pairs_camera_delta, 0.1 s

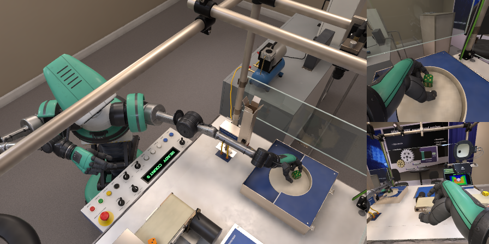R -268 147 1065, 80 25 54, 46 32 -83, 35, tips 15 13 124, 15 81 125, 6 44 74, -10 41 66, -21 39 60. L 482 228 1237, 50 77 41, -72 63 -30, 32, tips 15 -14 124, 15 -78 125, 6 -44 74, -10 -40 66, -22 -39 60. Camera 2070, -2 -65 -76

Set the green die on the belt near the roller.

R: position x=+0 y=+0 z=+0 grip=+1 thumb thumb_x=+0 thumb_y=+0 thumb_z=+0 index index_x=+0 index_y=+0 index_z=+0 middle middle_x=+0 middle_y=+0 middle_z=+0 ring ring_x=+0 ring_y=+0 ring_z=-1 little little_x=+0 little_y=+0 little_z=+0 | L: grip=-14 thumb thumb_x=+0 thumb_y=-10 thumb_z=+0 index index_x=+0 index_y=+12 index_z=+0 middle middle_x=+0 middle_y=+0 middle_z=-1 ring ring_x=+0 ring_y=+0 ring_z=-1 little little_x=+0 little_y=+1 little_z=-1
